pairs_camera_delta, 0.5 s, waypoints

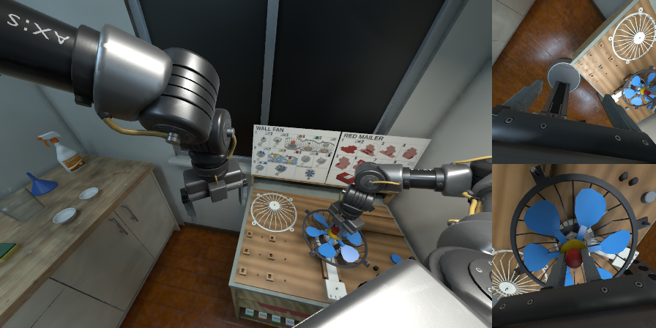R 367 269 668, 1 77 63, 41 58 -71, 28. L -67 106 401, 0 78 63, 93 -23 29, 110. Base. Head -22 39. Camera 1637, 0 -78 -63

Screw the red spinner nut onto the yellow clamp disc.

R: position x=+0 y=+2 z=+1 rotation rx=+0.1 ry=+42.0 rz=+34.0 grip=-28 | L: position x=+0 y=+0 z=+0 | base forward=+0 left=+0 turn_left=+0.0
